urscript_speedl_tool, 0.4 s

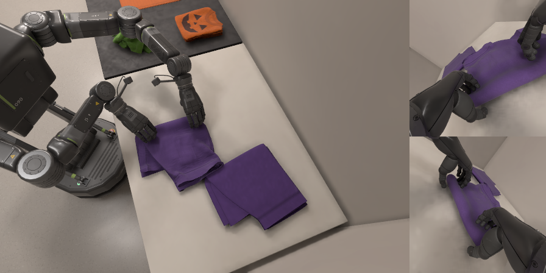R -221 860 424, 14 99 -9, 83 -17 -53, 59, tips 14 10 125, 21 83 125, 4 84 126, -13 81 122, -27 83 110. L -46 860 477, 7 98 -18, -36 19 91, 51, tips 15 -14 124, 21 -80 125, 4 -80 125, -13 -79 122, -27 -80 109. Base. Camera 1682, 1 91 42, 100 -2 0

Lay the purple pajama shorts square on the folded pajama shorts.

speedl(in_tool([0.000, 0.011, 0.005, -0.05, 0.00, -0.01]), a=5) # right
rq_move(246) # right
set_thumb([0.006, 0.071, -0.020]) # right
set_index([-0.003, -0.048, -0.007]) # right
set_middle([0.000, -0.034, -0.004]) # right
set_ring([0.000, -0.020, 0.000]) # right
set_little([0.000, -0.017, 0.000]) # right
speedl(in_tool([0.000, -0.010, 0.004, 0.08, 0.00, 0.00]), a=5) # left
rq_move(255) # left
set_thumb([0.004, -0.069, -0.018]) # left
set_index([0.000, 0.042, -0.008]) # left
set_middle([0.000, 0.030, -0.002]) # left
set_ring([0.000, 0.016, 0.000]) # left
set_little([0.000, 0.014, 0.000]) # left
set_base([0.000, 0.000, 0.000])
